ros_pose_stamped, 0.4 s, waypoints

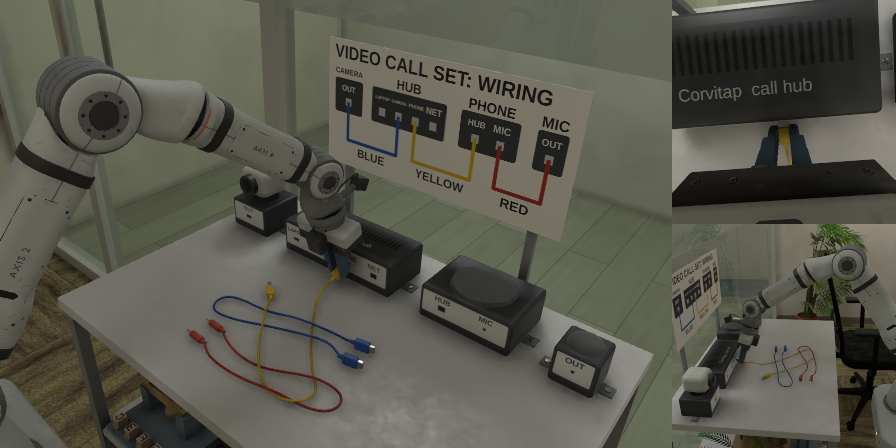R 677 -86 38, 28 1 -96, 4 -100 0, 14. Base. Camera -12 -707 668, 64 58 -50, 68 -73 1
pose: {position: {x: 0.6775, y: -0.0859, z: 0.0375}, orientation: {x: -0.990, y: -0.020, z: -0.140, w: 0.005}}
gripper: {position: 0.0139}
base: {forward: 0.0000, left: 0.0000, turn_left: 0.000}

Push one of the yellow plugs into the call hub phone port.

pose: {position: {x: 0.6621, y: -0.0830, z: 0.0415}, orientation: {x: -0.989, y: -0.020, z: -0.147, w: 0.004}}
gripper: {position: 0.0075}
base: {forward: -0.0002, left: 0.0000, turn_left: 0.000}
